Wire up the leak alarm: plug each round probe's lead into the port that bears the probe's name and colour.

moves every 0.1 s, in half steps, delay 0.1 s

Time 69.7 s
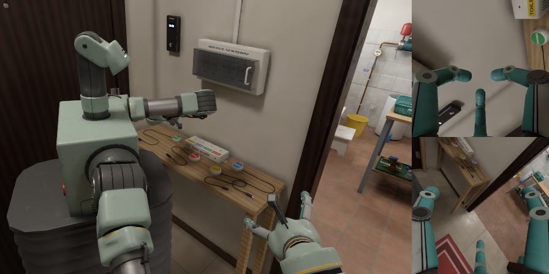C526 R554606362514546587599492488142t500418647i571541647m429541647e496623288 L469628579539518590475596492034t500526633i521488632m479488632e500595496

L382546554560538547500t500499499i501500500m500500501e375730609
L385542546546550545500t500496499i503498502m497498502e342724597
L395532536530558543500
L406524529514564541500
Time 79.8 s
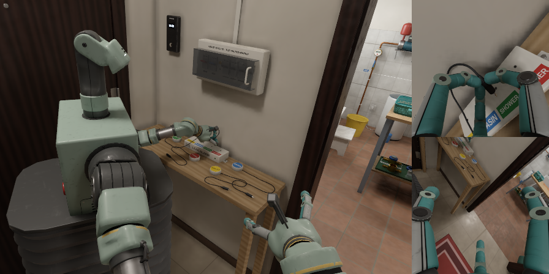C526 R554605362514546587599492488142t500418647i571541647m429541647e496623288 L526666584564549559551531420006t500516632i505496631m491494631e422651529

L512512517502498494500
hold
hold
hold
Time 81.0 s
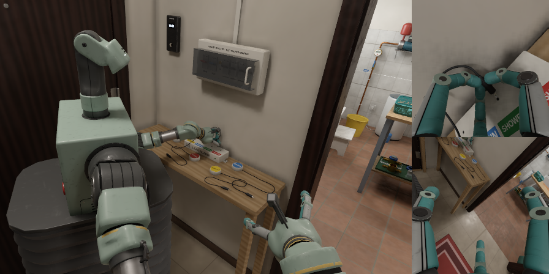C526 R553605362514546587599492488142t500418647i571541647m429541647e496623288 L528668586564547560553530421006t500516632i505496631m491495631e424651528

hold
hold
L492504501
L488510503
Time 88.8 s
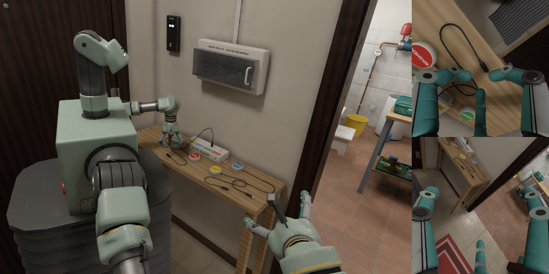C526 R553605362514546587599492488142t500418647i571541647m429541647e496623288 L465672563500600500423500436032t500524633i521488633m479488632e396620547

L497512500
L497530500500500500500e507528490
L497556500e509548482
L496574502e511558476
L496574502e509556474
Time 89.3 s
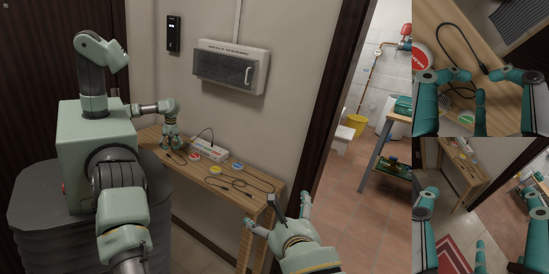C526 R553605362514546587599492488142t500418647i571541647m429541647e496623288 L464678564500600500423500436032t500524633i521488633m479488632e397626544

L497564500502500501500
L498542499
L498526499
hold
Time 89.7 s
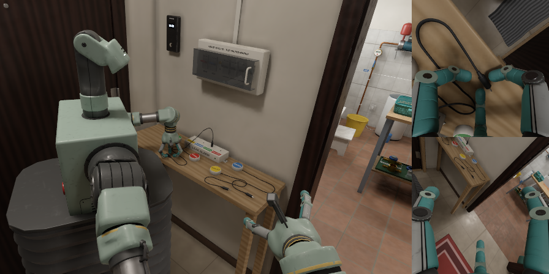C526 R553605362514547587599492488142t500418647i571541647m429541647e496623288 L464688564500600500423500436032t500524633i521488633m479488632e398632541

hold
hold
Lt500495500i496502500m503502500
Lm504502500
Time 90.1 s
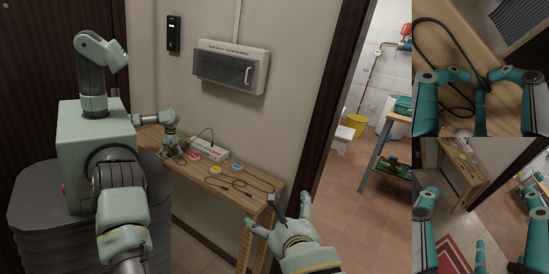C526 R553605362514546587599492488142t500418647i571541647m429541647e496623288 L464689564500600500423500436031t500523633i520488633m479488632e398633541

Lt500495500i496503500m504502500
Lt500496500i496503500m504502500
Li496503500m504502500
Lt500497500i496502500m504502500
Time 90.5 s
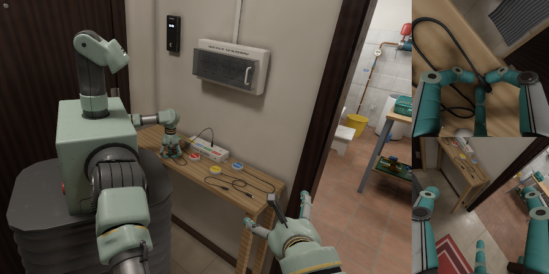C526 R553605362514546587599492488142t500418647i571541647m429541647e496623288 L464689564500600500423500436019t500517633i515491633m484491633e398633541

Lt500496500i496502500m504503500
Lt500501500i496502500m499500500
Li498501500m499500500
Lt500497498i496502497m505503497
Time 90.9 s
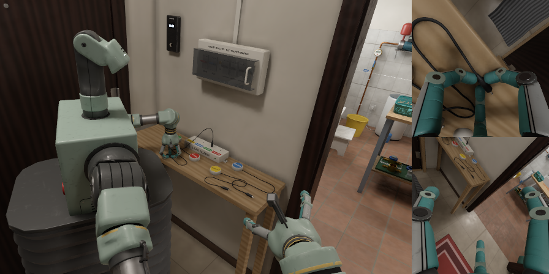C526 R553605362514546587599492488142t500418647i571541647m429541647e496623288 L464689564500600500423500436016t500517633i512493633m485491633e398633541

Lt500492495i493504494m510506493
Lt500489494i490506492m513508491
Lm509507493
Li494507495m506508495
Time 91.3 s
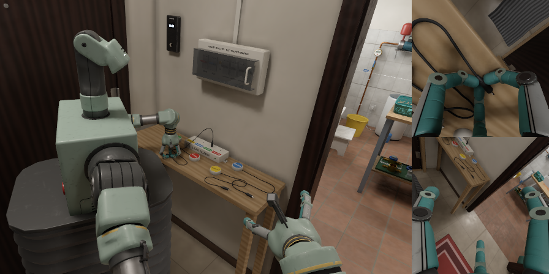C526 R553605362514546587599492488142t500418647i571541647m429541647e496623288 L464689564500600500423500436008t500515632i507493629m493492630e398633541

Lt500491495i495507496
hold
Lt500490494m504509495
Lt500492495i497507497m502508497
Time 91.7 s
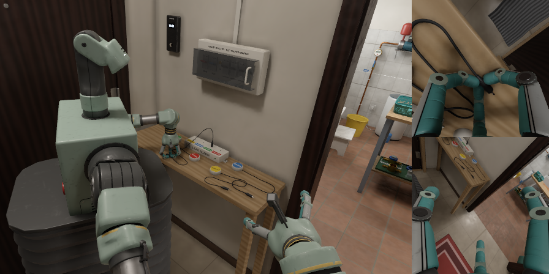C526 R553605362514546587599492488142t500418647i571541647m429541647e496623288 L464689564500600500423500436007t500515632i507494630m492492630e398633541

Lt500493496i500506498m500507498
hold
Lt500492495
hold
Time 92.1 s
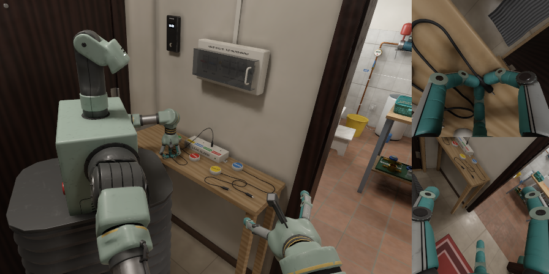C526 R553605362514546587599492488142t500418647i571541647m429541647e496623288 L464689564500600500423500436008t500515632i507494630m492493631e398633541

hold
L500484500
L502468504501498498500
L509442514505492494500
L516422525507484488500t500491494i501506498m499508498e503464520
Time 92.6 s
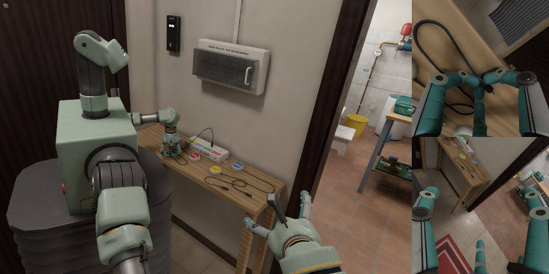C526 R553605362514546587599492488142t500418647i571541647m429541647e496623288 L465685565501600501424501435008t500515632i507494630m492493631e398630542

L533400540512476481500e509462522
L547390550515466476500e520466520
L565392554518458469500e531478516
L582402551520450463500e541496508
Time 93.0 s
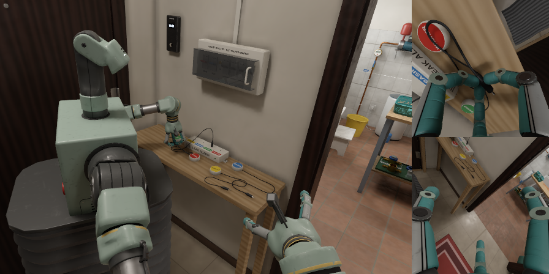C526 R553605362514546587599492488142t500418647i571541647m429541647e496623288 L473668573512599510437516424008t500515632i508494630m492493631e400624546

L603418543521446456500i500507498m500508497e556520499
L617434531520444450500i500508498e570540490
L628454513518442443500t500491493m501509496e575560476
L630470493516442439500t500490493i498509497m502510496e576576462
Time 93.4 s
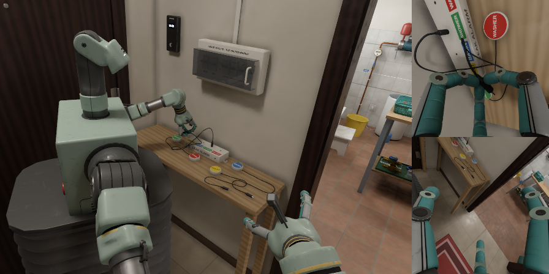C526 R553605362514547587599492488142t500418647i571541647m429541647e496623288 L492656579532590528472538412008t500515632i508494631m492493631e410629545

L630490467512444434500i498509496m502510495e575594444
L627506448509448432500
L622522441506452432500
L618532449503456432500
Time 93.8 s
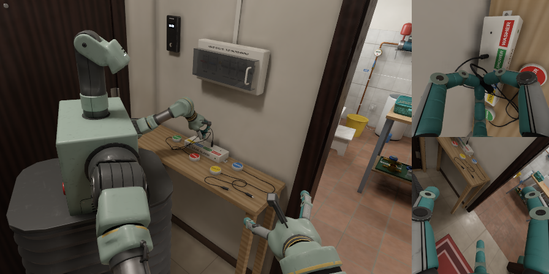C526 R553605362514547587599492488142t500418647i571541647m429541647e496623288 L515656573551573546516544412007t500515632i507494631m491494631e423645534

L612540477502464437500
L604546505502470444500
L586546529502478457500
L566542539501484468500e542512471
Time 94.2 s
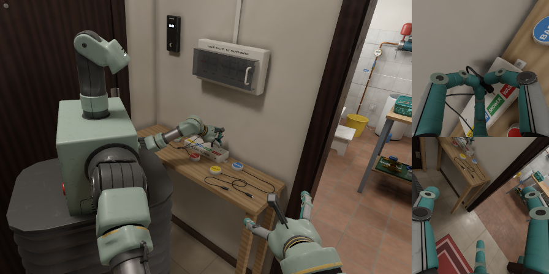C526 R554606362514546587599492488142t500418647i571541647m429541647e496623288 L533663572562553557546534418007t500515632i507495631m491494631e433657520

L542532534501492478500
L522522524501496488500
L508510513
hold
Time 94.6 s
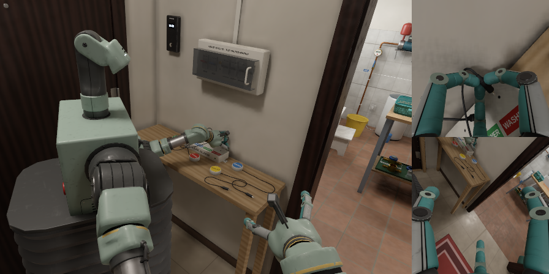C526 R553605362514546587599492488142t500418647i571541647m429541647e496623288 L539667577565547560552530420007t500515632i507495631m491494631e437657519

hold
hold
L492508497
L488518493
L488520496
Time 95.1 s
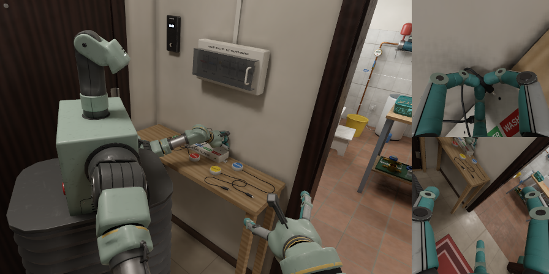C526 R554606362514546587599492488142t500418647i571541647m429541647e496623288 L539668576565547560552530420007t500515632i507495631m491494631e436658518

L492512501
L495508504
L496506505
L496506505
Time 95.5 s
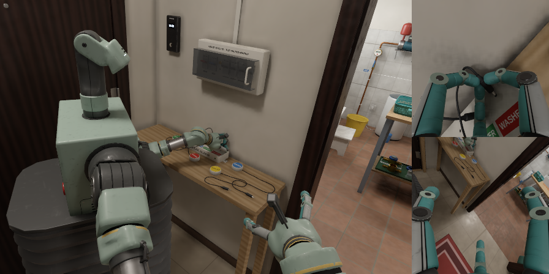C526 R553605362514546587599492488142t500418647i571541647m429541647e496623288 L538671576565547560552530420007t500515632i507495631m491494631e435658518

L496504505
L496504505
L496506505
L497508508t500489492i499509496m502509496
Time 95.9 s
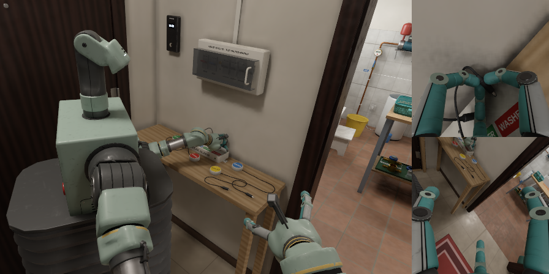C526 R553605362514546587599492488142t500418647i571541647m429541647e496623288 L538672577565547560552530420007t500515632i507494631m492494631e435658518

L495508506
L492506501
L486502495
L483502492493496502500
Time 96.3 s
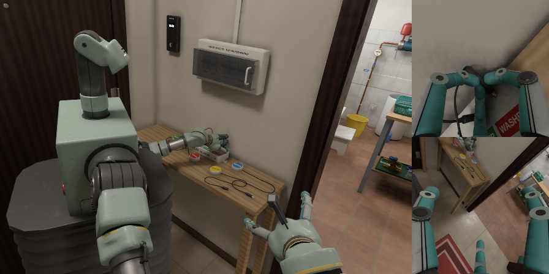C526 R554606362514546587599492488142t500418647i571541647m429541647e496623288 L538672577565547560552530420007t500516631i508494631m492494631e435658518

L480502490485494506500
L479504492477492510500
L479506492473492512500
L479508492470492513500t500489495i491506493m509506492
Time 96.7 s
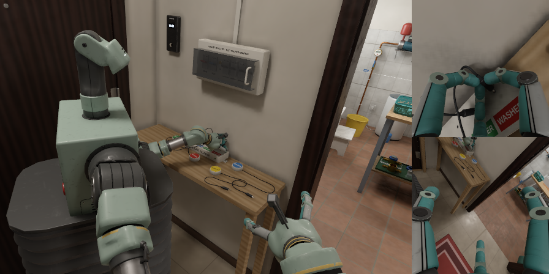C526 R554606362514546587599492488142t500418647i571541647m429541647e496623288 L536671576562553558555524420008t500516632i509495630m491494632e437658518

L480512493470490513500
L481516496470490513500
L486516499473490512500e528486506
L492512501t500488493i491507494
